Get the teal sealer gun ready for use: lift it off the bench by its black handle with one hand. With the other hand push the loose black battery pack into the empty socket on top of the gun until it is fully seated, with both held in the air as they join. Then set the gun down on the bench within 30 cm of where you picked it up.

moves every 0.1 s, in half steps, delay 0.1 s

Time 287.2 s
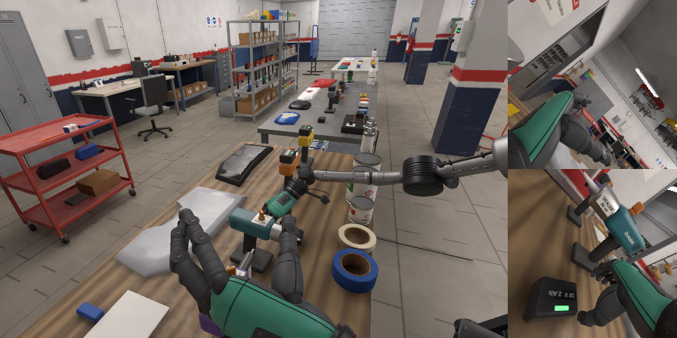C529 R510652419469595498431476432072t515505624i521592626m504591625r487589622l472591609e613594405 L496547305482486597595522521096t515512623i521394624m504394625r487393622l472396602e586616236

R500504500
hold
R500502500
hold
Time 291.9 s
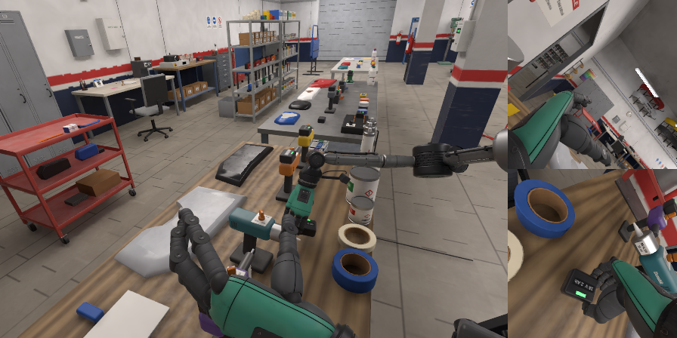C529 R532642418488594531465525410041t514522624i522584625m504571624r488573622l472575609e625588417 L496547305482486597595522521096t515512623i521394624m504394625r487393622l472396602e586616236

R490386498500516497500e487462516
R489386496500516497500e482460512
R489386496500516500500e476460509
R489386496500516500500
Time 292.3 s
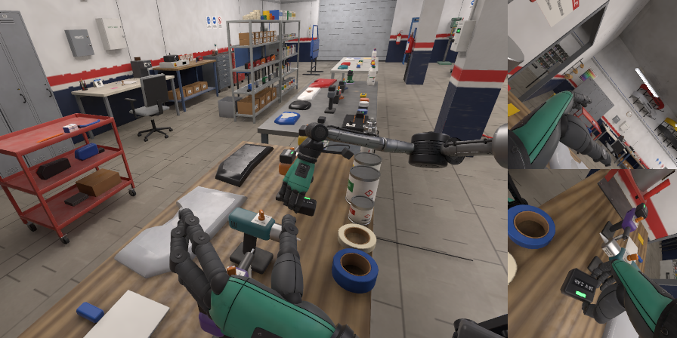C529 R530616417492594532455525414041t514522624i522584626m504572624r488572622l472575609e623581421 L496547305482486597595522521096t515512623i521394624m504394625r487393622l472396602e586616236

R489390496500516500500
R488404495500520500500t505529491i498472495
R485422494502524499500
R482444494500530497500
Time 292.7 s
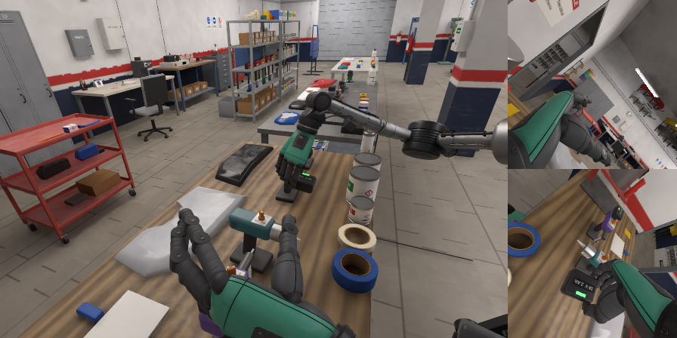C529 R528594416495594532444525421041t514522624i522584626m504572624r488572622l472575609e617573421 L496547305482486597595522521096t515512623i521394624m504394625r487393622l472396602e586615236

R478462492499536498500
R477476491500538500500
R477480491501538502500
R477478491500538500500
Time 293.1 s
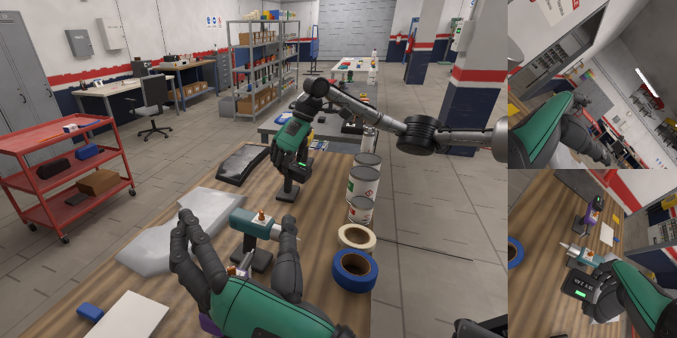C529 R524586415504595532427525436041t515522624i521584626m504572624r488572622l472575609e612569419 L496547305482486597595522521096t515512623i521394624m504394625r487393622l472396602e586616236

R477478491500538500500
R475478492500538500500
R476478493500538500500
R479478494500538500500
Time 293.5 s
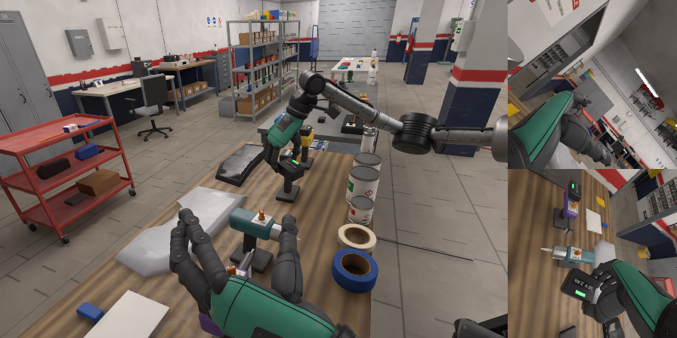C529 R519582413513595530413525458041t515522624i521584626m504572624r488572622l472575609e607567416 L496547305482486597595522521096t515512623i521394624m504394625r487393622l472396602e586616236

R481480492503534500500
R485484494503526500500
R491490495500516500500
R496494498500508500500
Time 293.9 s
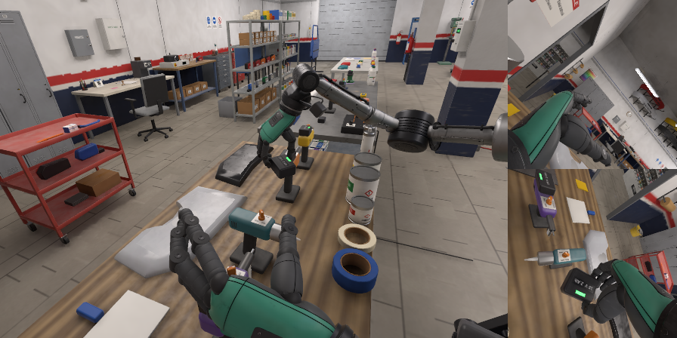C529 R515578412520594526405526480041t515522624i521584626m504572624r488572622l472575609e602564413 L496547305481486597595522521096t515512623i521394624m504394625r487393622l472396602e586616236

hold
hold
hold
hold
hold
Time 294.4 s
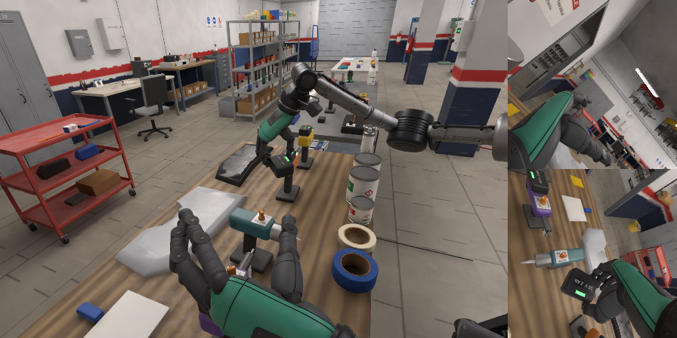C529 R515578412521594526405526484041t515522624i521584626m504572624r488572622l472575609e601563413 L496547305482486597595522521096t515512623i521394624m504394625r487393622l472396602e586616236

L499500506499502498500
L499504521499506496500
L499508543500510490500
L501510567499516486500
L504512593495522481500
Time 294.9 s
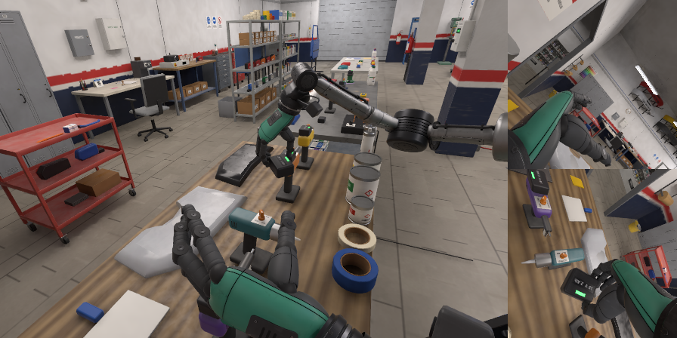C529 R515578411521594526405526484041t515522624i521584626m504572624r488572622l472575609e601563413 L496548310485487598597518517096t515512623i521394624m504394625r487393622l472396602e584615238

L513514616491526476500
L522516637486528473500
L535516653478532474500e436474563
L551518663471532474500e430462566
